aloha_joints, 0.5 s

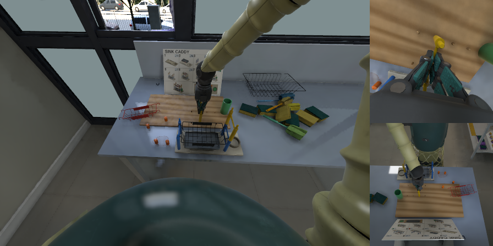R joints 142 0 27 110 -27 -38 37, 660 9 82, 0 0 -100, 11 -99 0, 5. Torso joints 480. Camera 127 12 575, 64 11 -76, 16 -99 0
[2.482, -0.001, 0.477, 1.921, -0.464, -0.670, 0.648, 0.04, 0.480]

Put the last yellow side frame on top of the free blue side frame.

[2.576, 0.032, 0.528, 1.939, -0.433, -0.761, 0.655, 0.00, 0.480]
